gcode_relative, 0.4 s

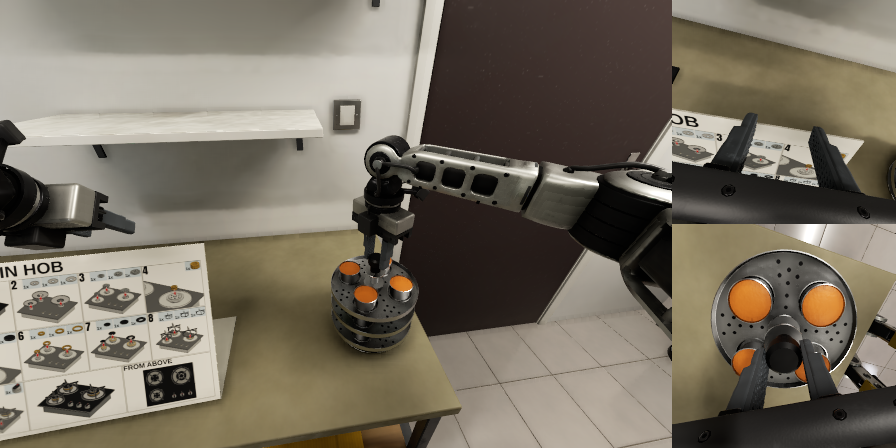R 512 -151 212, 0 0 -100, -87 -50 0, 32. L 507 303 329, 71 1 -71, 0 -100 -1, 53. Base. Camera 129 -12 540, 84 -12 -53, -14 -99 0

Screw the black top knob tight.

T1 G91 G1 X0.0 Y0.0 Z0.0 A0.0 B0.0 C-13.0 S22.5
